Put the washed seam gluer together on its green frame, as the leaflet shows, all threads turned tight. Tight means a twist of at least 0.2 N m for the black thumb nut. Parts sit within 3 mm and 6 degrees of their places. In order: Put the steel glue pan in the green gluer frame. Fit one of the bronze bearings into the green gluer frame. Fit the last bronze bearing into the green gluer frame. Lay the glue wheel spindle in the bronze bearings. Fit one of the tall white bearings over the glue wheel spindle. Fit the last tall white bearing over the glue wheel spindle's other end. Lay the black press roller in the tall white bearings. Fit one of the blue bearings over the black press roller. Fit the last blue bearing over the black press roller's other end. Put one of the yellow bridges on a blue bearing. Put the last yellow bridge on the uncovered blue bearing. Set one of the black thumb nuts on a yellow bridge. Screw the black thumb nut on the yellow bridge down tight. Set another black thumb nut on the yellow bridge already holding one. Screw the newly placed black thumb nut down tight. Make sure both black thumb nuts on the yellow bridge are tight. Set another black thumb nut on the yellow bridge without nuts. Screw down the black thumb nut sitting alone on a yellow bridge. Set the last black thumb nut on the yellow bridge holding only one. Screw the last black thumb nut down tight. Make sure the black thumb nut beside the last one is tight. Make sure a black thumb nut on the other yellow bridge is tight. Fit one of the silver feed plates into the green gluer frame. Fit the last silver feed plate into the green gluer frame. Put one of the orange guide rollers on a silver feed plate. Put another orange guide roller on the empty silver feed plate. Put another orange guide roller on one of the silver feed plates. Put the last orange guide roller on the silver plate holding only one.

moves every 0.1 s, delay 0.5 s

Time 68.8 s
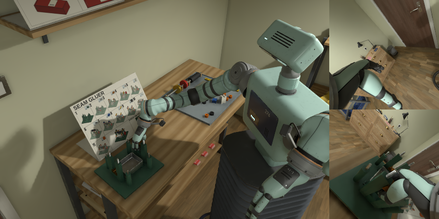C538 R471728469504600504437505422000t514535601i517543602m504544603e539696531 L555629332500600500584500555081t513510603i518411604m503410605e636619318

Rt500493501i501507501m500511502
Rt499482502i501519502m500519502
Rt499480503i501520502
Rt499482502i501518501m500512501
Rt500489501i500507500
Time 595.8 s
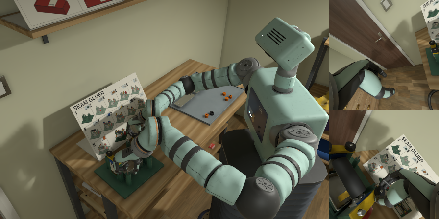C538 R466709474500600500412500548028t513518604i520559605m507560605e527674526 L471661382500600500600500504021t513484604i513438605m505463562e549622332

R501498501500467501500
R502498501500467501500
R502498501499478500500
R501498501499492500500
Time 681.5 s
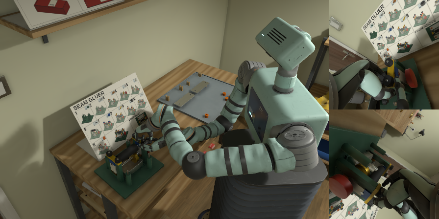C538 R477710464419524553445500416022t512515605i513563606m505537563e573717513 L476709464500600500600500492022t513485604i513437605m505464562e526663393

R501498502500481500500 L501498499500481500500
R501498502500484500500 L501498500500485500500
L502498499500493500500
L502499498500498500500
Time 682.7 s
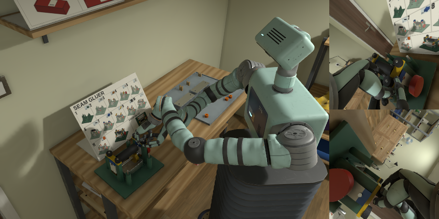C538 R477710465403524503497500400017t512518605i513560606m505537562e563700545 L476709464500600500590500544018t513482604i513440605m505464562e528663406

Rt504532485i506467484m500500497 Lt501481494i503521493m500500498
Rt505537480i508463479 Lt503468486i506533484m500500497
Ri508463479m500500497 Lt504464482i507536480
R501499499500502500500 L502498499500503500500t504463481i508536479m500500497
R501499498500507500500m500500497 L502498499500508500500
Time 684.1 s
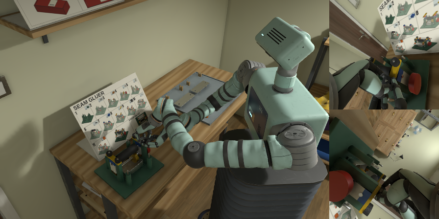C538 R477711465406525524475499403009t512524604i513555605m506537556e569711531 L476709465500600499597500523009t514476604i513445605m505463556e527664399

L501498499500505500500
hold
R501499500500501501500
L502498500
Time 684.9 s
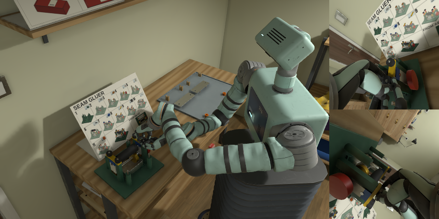C538 R477711464415525547451500413009t512524604i513555605m506537553e573717515 L476709464500600499600500497010t515476604i513445605m505462553e526663393

R500499498501511500500e492498487 L501498499500510500500
R500498498500511500500e491498487 L502498500500511500500
R500498499500511500500e490497487 L502498500500511500500
R501499499500509500500 L501498500501509500500
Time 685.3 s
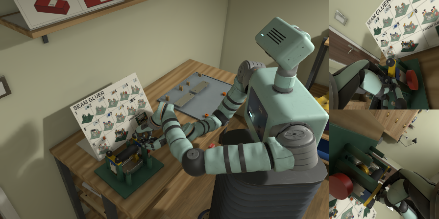C538 R477711464417524550448499414009t512524604i513555605m506537553e572717513 L476709465500600499600500494010t514476604i513445605m505462553e526663392

Re496498494 Lt500465482
L502498500500501500500
hold
hold
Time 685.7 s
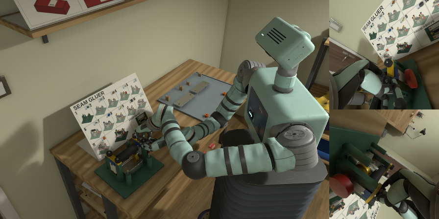C538 R477711464426524562436500424010t512524604i513555605m506537553e568716508 L476709464500600499598500478009t515476604i512445605m505462553e525663389

R502498500
hold
Lt498465482
hold
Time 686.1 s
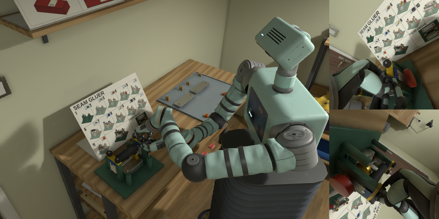C538 R477711464430524567431500427009t512524604i513555605m506537553e567715507 L476709464500600500596500473010t517476604i513445605m505462553e525663388

R501498500
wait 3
Rt505529488i506471487m500501500 Lt499473488i506530486
Rt501511497i501489497m500501500 Lt498490497i502511497
Rt500499500i500501500m500499500 Lt500501500i500499500
Ri500501500m500499500 Lt500501500i500499500
Rt500499500i500501500 Lt500502500i500499500
Rt500498500i500501500 Lt499502500i500499500
Rt500494500i500505500m500500502 Lt499507500i500496500m500500501
Rt500493499i500508499m500500504 Lt497508500i501493500m500501505
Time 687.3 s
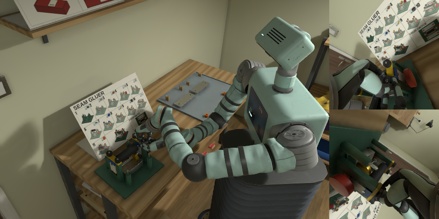C538 R476710464430524567431500427011t512522605i512556606m506537553e567715507 L476709464500600500596500473011t517477604i512443605m505462553e525663388

Rt500496500i500505500m500500505 Lt496508500i501495500m500501506
Ri501501500m499500508 Lt495505500i500499500m500501506
R502499500500499500500t501500500 L501499500500499500500t497501500m500500504
R503499500500492500500i500499500e495497520 L501499500500492500500t500498500m500500503
R503499500500485500500m500500502 L501498499500485500500
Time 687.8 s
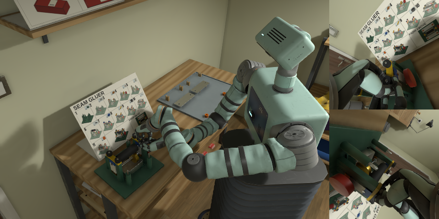C538 R476710464430524567431500427015t512520605i512559606m506537553e567715507 L476709464500600500596500473016t517480604i512441606m505462553e525663388

R503498502500482500500 L501498500500482500500t500498500
R503498503500481501500 L502498501500481500500
R502498503500480501500 L502499501500481500500
R502498502500480500500 L501499500500481501500
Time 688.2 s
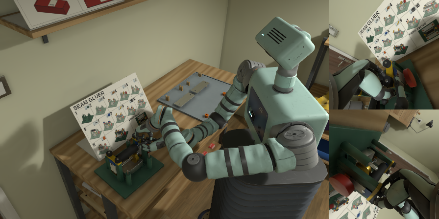C538 R477710464429524566432500427022t512515604i513563605m505537561e567715507 L476709465500600500596500474024t513487604i512437606m505464560e525663388

R501498502500481500500e488475541 L501498499500481501500
R501499503500481500500 L501498498500481500500
R501498503500480499500 L501498499500481500500
R501498502500482499500 L501498500499483500500
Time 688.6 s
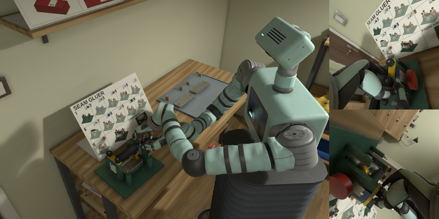C538 R477711464413524543455500411021t513516604i513563605m505536563e564710528 L476709465500600500600500503021t513484604i512437606m505464562e526664395

R501498501500489500500 L502498499499490500500
L502499498500496501500
R501498498500499500500
Rt500502500i500497500 Lt500498500i501504500
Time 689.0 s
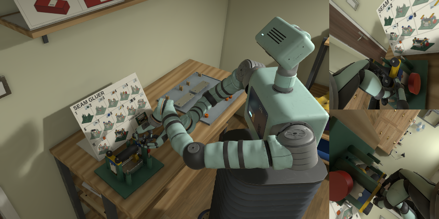C538 R477711465404524516483500401021t513516604i513563605m505536563e560699544 L476709464500600500595500532021t513484604i512437606m505464562e528664403

Rt500504500i500495500 Lt500496500i501506500
Rt500504500i500495500 Lt500496500i500506500
Rt500504500i500495500 Lt500496500i500506500
Rt500504500i500494500 Lt500496500i500506500
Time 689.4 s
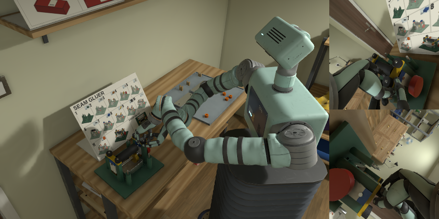C538 R477711465403524503497500400021t513516604i513563605m505536563e558694548 L476709465500600500589500545021t513484604i512437606m505464562e528663406

Ri500494500 Lt500496500i500501499
Rt500504500i500500499 Lt499500500i500504499
Rt500506499i501491498m500500499 Lt501486496i503517494m500500499
Rt502521493i504477491m500500498 Lt502472489i505530487m500500497
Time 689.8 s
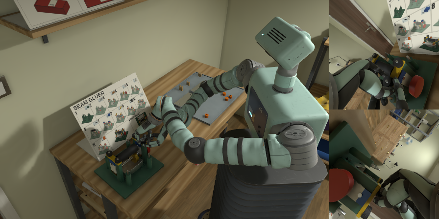C538 R477710465403524503497500400016t513519604i513559605m505536563e558694549 L476709465500600500590500544015t513481604i513443606m505464562e528663406

Rt504533485i507466483m500500497 Lt504463481i507538478
R501499500500501500500t504536482i507464479m500500497 L502498500500501500500t504464482m500500497
R501499499500505500500t504536482i507464479m500500497 L502498500500506500500m500500497
R501498498500510500500m500500497 L502498499500511500500
R501498498500513500500 L501498499500513500500m500500497
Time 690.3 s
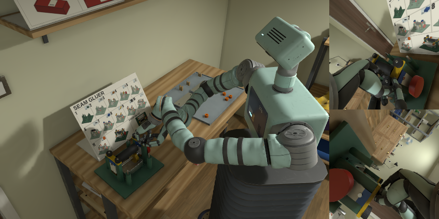C538 R477710465403524503497500400010t513522604i513555605m505537562e558694549 L476709464500600500590500544010t513477604i514446605m506464561e528663406

R501499498500513501500t505536481m500500497 L501498499500513500500
R501499498500513501500 L501498500501512500500
R501498498500513500500 L501498500501512500500m500500498
R501498498500513500500m500500498 L502498500500513500500e497496488
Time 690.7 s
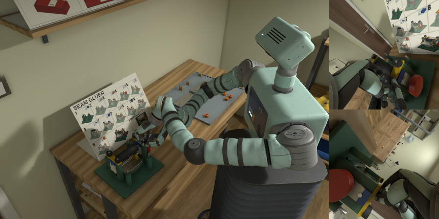C538 R477711465404525510490500401009t513523604i513554605m505537558e559698545 L476709464500600499593501537009t515476604i513446605m506464557e528664404

R500498498501514500500 L502498500500513500500
R500499498500514500500 L502498500500513499500t502465482m500499499
R501499498500512500500m500501498 L502498500500512499500
R501498499500508500500 L501498500500507500500
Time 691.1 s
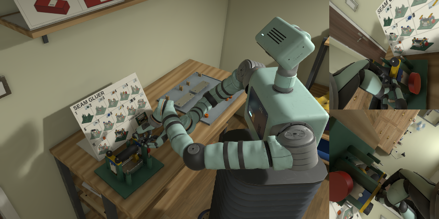C538 R477711464407524528471500404009t512523604i513554605m505537556e563706536 L476709464499600500598501518009t515476604i513446605m506464555e527664398

hold
hold
L502498501t499466482
L502498501500501500500
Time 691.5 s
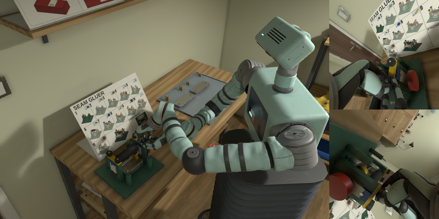C538 R477711464414524546453500412010t512523604i513554605m505537554e565711524 L476709464500600500600500499010t516476604i513445605m506463553e526663394

R500499501500504500500 L502498501500505500500
R499499500500509500500 L502498501500509500500
R499499500500511500500 L501498501500511500500
R499499500500511500500 L502498501501511499500
R499499501500511500500 L502498502501511499500
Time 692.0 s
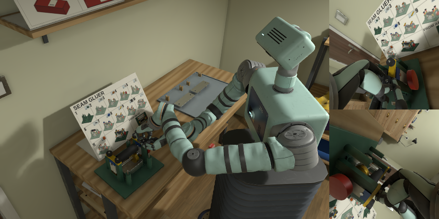C538 R477711464416525548450500413010t512523604i513554605m505538552e566712522 L476709464500600500600500497010t516476604i513445605m506463553e526663393

R499499501500510501500e497501481 L502498503500511500500
R499499502500507501500 L502498504500507500500
Rt506537480i507466481 L502498504t500468484
hold
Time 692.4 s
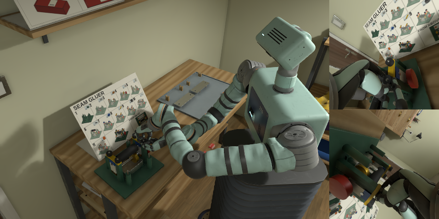C538 R477711463421525557442500419009t512523604i513553605m505538552e567714515 L476709464499600499599501486008t513475603i513445605m506463553e526663391

R498499505500500500500t505534482i506469483
Rt504528487i505473486m500500501
R500499502t503523491i504477490 L501499502500500500500
Rt502518494i503481493m500500502
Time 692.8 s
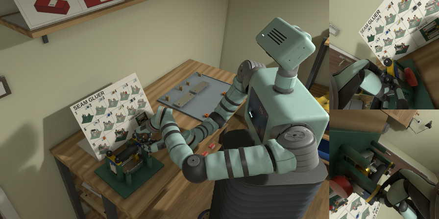C538 R477710463430524567431500428009t512523604i513552604m505538552e567715507 L476709463500600500596500474008t515474603i512445605m506463553e526664388

Rt501513496i502486495m500499502 Lt499468484i508538477
R500499503t501508498i501491497m500499503
Rt500504499i499496499m500499503 Lt510475487i507532480
Rm500500503
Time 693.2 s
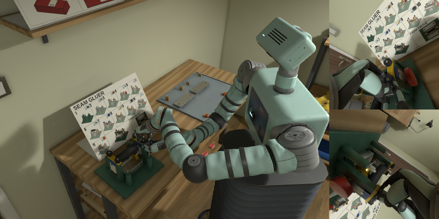C538 R478710462430524567431500428006t514526603i513552605m505538553e567715507 L476709463499600500597501474008t515474603i513445605m506463553e526664388

Rt501504499i500495499 Lt508481492i505526487
Rt501502500i501497499m500500499 Lt503494498i502509497
Rt501500500i501499499 Lt500501500i500499500
Rt500499500i501500500 Lt500502500
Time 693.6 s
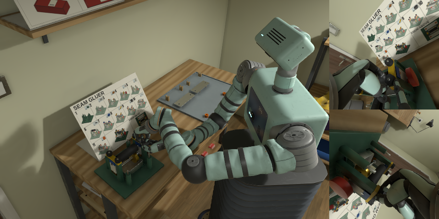C538 R478711462430524567430500428008t514524604i513554605m505536556e567715507 L475710463499600500597501474000t506467601i513450604m506463553e525664387

Rt500498500i500501500 Lt501502500i500501499
Rt500497500i500501500 L502499503t501503500i500501499
Rt500494500i500506500m500500501 Lt503508501i501497499m500500501
Rt500493501i500508500m500500504 Lt507515503i501491500m500501505
Rt499496501i499506500m500500505 Lt510519503i501490500m500502506
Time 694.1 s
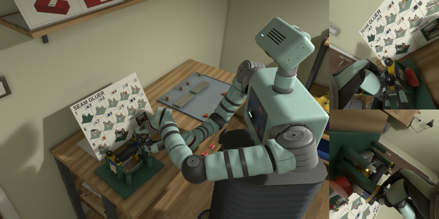C538 R478711462430524567431500428010t513523604i513555605m505536556e567715507 L475709463499600500597501474000t505467601i513447605m506463553e525664387

Rm500501506 Lt512519503i500494501m500501506
Rm500501506 Lt508515501i500499500m500500505
Rm500500504 Lt502505501i499501500
Rm500500501 Lt497496500
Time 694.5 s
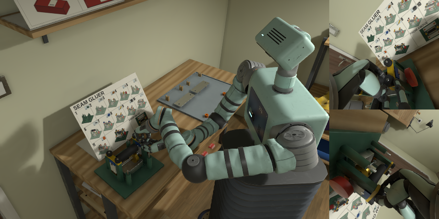C538 R478711463430524567431500428014t513520604i514558605m505536555e567715507 L475709463500600500596500474004t504470601i513444605m506463553e526664388

Lt496494500
Lt497495500
hold
hold
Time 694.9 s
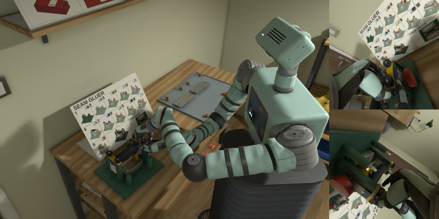C538 R478711463430524567431500428022t513516605i513563605m505537562e567715507 L476709464500600500596500473028t517491604i513436605m506464561e526664388

Ri500499500 Lt500499500i500501500
R499499502 Lt500496500i501505500
R498498503500499500500 L501498500500499500500t500499500i500501500
R500498503500492500500 L502498501500493500500
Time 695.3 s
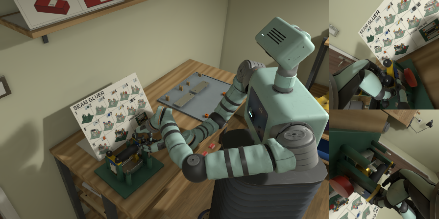C538 R478711463430524567431500428022t513516605i513563605m505537563e567715507 L476709464500600500596500474023t513485604i512436605m506464562e526664388

R502499503500484500500 L503498502500485500500
R502499503500481500500 L502498502500482500500t499501500
R502498503500481500500 L501498501500481500500
R502498503500481500500 L501498500500481500500
R502498502500481500500 L501498500500481500500
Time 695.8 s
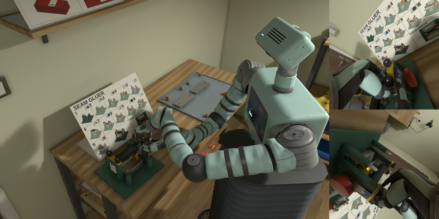C538 R477710464428524565433500426021t513516605i513563605m505537562e567715511 L476709464500600500597500476019t513483604i513439605m506464562e526664389

R502498501500481500500 L501498499500481500500
R501499502500481500500 L502498499500482501500
R501499502500480500500 L502498499500482501500
R501498502500482500500 L501499499499482500500
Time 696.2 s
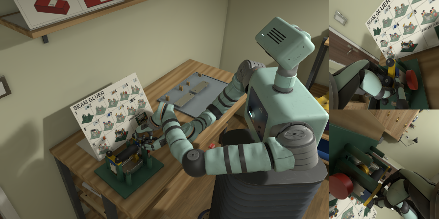C538 R477711464415524546452500412021t513516605i513563605m505537562e565712524 L476709465500600500600500500021t513484604i513438605m506464562e526664394

R501498501500489500500 L501499499499489500500
hold
R501498498500499500500
R501498498t500504500i500497500 Lt500497500i500502500
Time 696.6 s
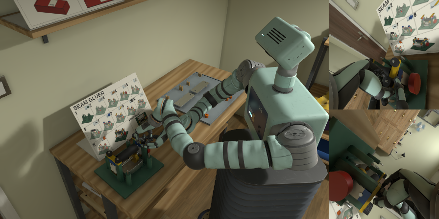C538 R477711465404524516483500401021t513516605i513563605m505537562e560700544 L476709465500600500595500532021t512484604i513438605m506464562e528664403

Rt500506500i500495500 Lt500495500i500504500
R501499500t500506500i500494500 Lt500495500i500504500
Rt500506500i500494500 Lt500495500i500504500
Rt500505500i500494500 Lt500496500i500504500
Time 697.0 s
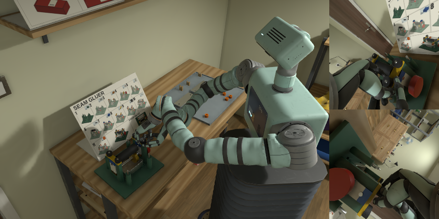C538 R477711465403524503497500400021t513516605i513563605m505537562e559695548 L476709465500600499590500544021t512484604i513438605m506464562e528664406

Rt501507498i501492498 Lt500501500i500504500
Rt502521492i503478491m500500498 Lt501493498i501507498
Rt504534484i506467483m500500497 Lt502478493i503520493m500500498
Rt505537481i508465480 Lt504465484i506531485m500500497
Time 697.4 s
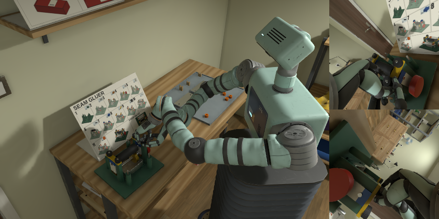C538 R477711465403524503497500400014t513521605i513558606m505537562e559695548 L476709465500600499590500544014t513480605i513441605m506464562e528664406

Rt505537481i507465480m500500497 Lt505463481i507533482
R503498499500501500500 Lt505463481i507533482m500500497
R503498498500505500500 L501497500501505500500
R503499497500510500500m500500497e503513487 L501497500501511500500m500500497e496497489
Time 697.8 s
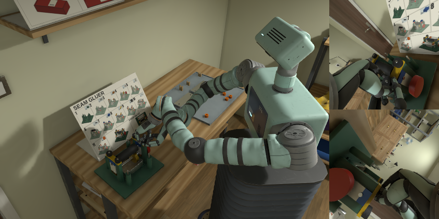C538 R477711465403524503497500400010t513523604i512555605m506537561e559695548 L476709465500600499590500544012t513478604i513444605m506464562e528664406

R503499497500512500500 L501498499500513500500
R503498497500513500500 L501498500500513500500
R503498498500513500500m500500498 L501498501501513500500m500500497
R503499498500513500500 L501498501501513500500
